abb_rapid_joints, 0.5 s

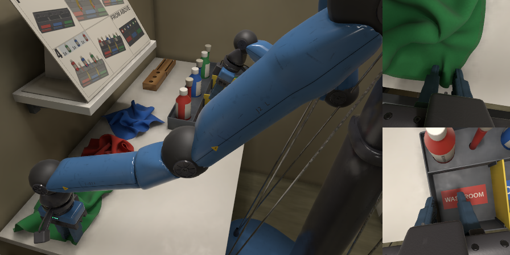R joints 15 -28 139 6 -90 -14, 331 -261 168, 37 0 -93, -1 -100 0, 36. L joints 9 33 44 0 -77 -99, 602 298 14, 0 0 -100, -100 0 0, 24. Torso joints 767. Base. Camera 213 625 704, 17 -77 -62, -97 -24 3
T_ROB_R: MoveAbsJ [15.2,-27.5,139.1,5.7,-90.4,-13.7], vmax, fine, tool0;
T_ROB_R: g_MoveTo 35.6;
T_ROB_L: MoveAbsJ [8.9,32.6,44.3,-0.1,-76.7,-98.9], vmax, fine, tool0;
T_ROB_L: g_MoveTo 24.3;
Set_torso [767.1];
Set_base [0.0,0.0,0.0];

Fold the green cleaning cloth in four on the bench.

T_ROB_R: MoveAbsJ [15.0,-27.5,139.1,5.6,-90.5,-13.6], vmax, fine, tool0;
T_ROB_L: MoveAbsJ [9.1,33.0,43.3,0.3,-76.5,-99.3], vmax, fine, tool0;
T_ROB_L: g_MoveTo 18.3;
Set_base [0.0,0.1,0.0];
